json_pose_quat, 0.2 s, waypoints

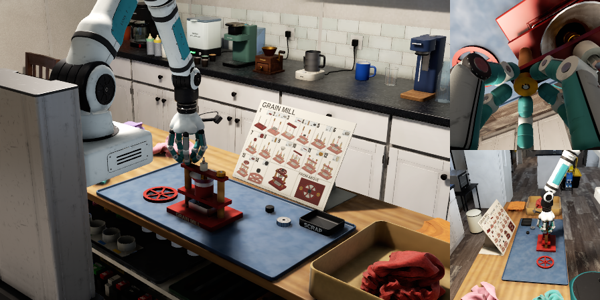R 522 117 179, 0 0 -100, -100 -2 0, 30, tips 0 -23 146, 21 -7 146, 15 18 146, -13 19 146, -22 -8 146. Base. Camera -710 -1021 804, 73 59 -34, 63 -78 0
{"arm": {"position": [0.522, 0.117, 0.179], "rotation": [0.001, 0.716, -0.698, -0.001], "gripper": 0.030, "thumb": [0.000, -0.023, 0.146], "index": [0.021, -0.007, 0.146], "middle": [0.015, 0.018, 0.146], "ring": [-0.013, 0.019, 0.146], "little": [-0.022, -0.008, 0.146]}, "base": [0.000, 0.000, 0.000]}

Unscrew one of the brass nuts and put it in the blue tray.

{"arm": {"position": [0.521, 0.117, 0.179], "gripper": 0.034, "thumb": [0.000, -0.025, 0.147], "index": [0.024, -0.008, 0.146], "middle": [0.014, 0.020, 0.146], "ring": [-0.014, 0.020, 0.146], "little": [-0.024, -0.008, 0.146]}}
